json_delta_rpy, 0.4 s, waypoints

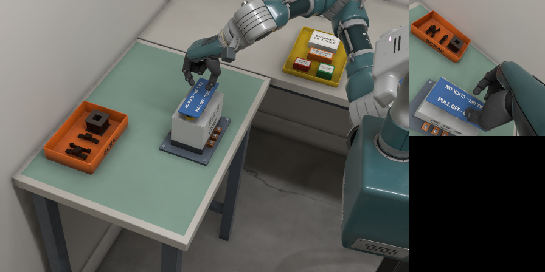R 464 -221 175, 0 0 -100, 99 -16 0, 14, tips 15 26 124, 15 67 125, 6 43 74, -10 40 66, -22 39 59. Base. Camera 294 740 977, 11 -70 -71, -97 -22 7

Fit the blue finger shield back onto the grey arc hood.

{"arm": {"position": {"x": -28.2, "y": 4.7, "z": 59.9}, "rotation": {"roll": 0.0, "pitch": -0.1, "yaw": 0.0}, "grip": 0.49, "thumb": {"thumb_x": -0.1, "thumb_y": -22.2, "thumb_z": 0.1}, "index": {"index_x": 0.1, "index_y": 22.1, "index_z": 0.1}, "middle": {"middle_x": -0.1, "middle_y": -0.1, "middle_z": 0.0}, "ring": {"ring_x": -0.8, "ring_y": 0.1, "ring_z": -0.4}, "little": {"little_x": 0.2, "little_y": 0.0, "little_z": -0.2}}, "base": {"forward": 0.0, "left": -0.1, "turn_left": 0.0}}
